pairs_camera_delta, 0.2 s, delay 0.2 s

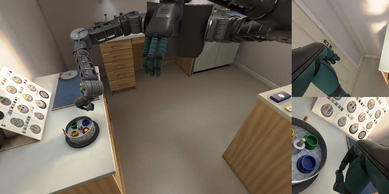R -328 71 829, 7 56 82, -98 -11 16, 2, tips 18 34 106, 19 57 108, 6 44 68, -10 41 61. L 31 -105 414, 4 74 67, 42 -62 66, 96, tips 15 12 123, 21 -106 124, 4 -106 125, -13 -107 122. Base. Camera 1537, -4 -74 -67

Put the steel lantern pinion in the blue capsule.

R: position x=+0 y=+19 z=-27 rotation rx=+0.7 ry=+12.9 rz=+11.3 grip=-2 thumb thumb_x=+0 thumb_y=+2 thumb_z=-2 index index_x=+0 index_y=-2 index_z=-1 middle middle_x=+0 middle_y=+0 middle_z=+0 ring ring_x=+0 ring_y=+0 ring_z=+1 | L: position x=+0 y=+0 z=+0 | base forward=+0 left=+0 turn_left=+0.0
